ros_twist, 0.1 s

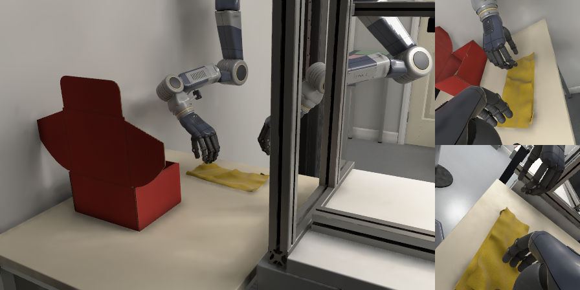R 380 -134 52, 0 1 -100, 8 100 1, 42, tips 15 19 125, 21 75 125, 4 76 125, -12 75 122, -28 77 110. L 340 93 103, 0 0 -100, -47 88 0, 39, tips 15 -20 124, 21 -74 125, 4 -74 125, -13 -75 122, -28 -76 109. Base. Camera 1452 559 549, -81 -49 -34, -51 86 -3

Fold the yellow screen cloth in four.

right_twist: {linear: {x: 0.000, y: 0.000, z: 0.000}, angular: {x: 0.00, y: 0.00, z: 0.00}}
right_gripper: {position: 0.040}
right_thumb: {thumb_x: 0.009, thumb_y: 0.005, thumb_z: 0.000}
right_index: {index_x: -0.010, index_y: 0.005, index_z: 0.000}
right_middle: {middle_x: 0.000, middle_y: 0.000, middle_z: 0.000}
right_ring: {ring_x: 0.000, ring_y: 0.000, ring_z: 0.000}
right_little: {little_x: 0.000, little_y: 0.000, little_z: 0.000}
left_twist: {linear: {x: 0.000, y: 0.000, z: 0.000}, angular: {x: 0.00, y: 0.00, z: 0.00}}
left_gripper: {position: 0.039}
left_thumb: {thumb_x: 0.000, thumb_y: 0.000, thumb_z: 0.000}
left_index: {index_x: 0.000, index_y: 0.000, index_z: 0.000}
left_middle: {middle_x: 0.000, middle_y: 0.000, middle_z: 0.000}
left_ring: {ring_x: 0.000, ring_y: 0.000, ring_z: 0.000}
left_little: {little_x: 0.000, little_y: 0.000, little_z: 0.000}
cmd_vel: {linear: {x: 0.000, y: 0.000}, angular: {z: 0.00}}
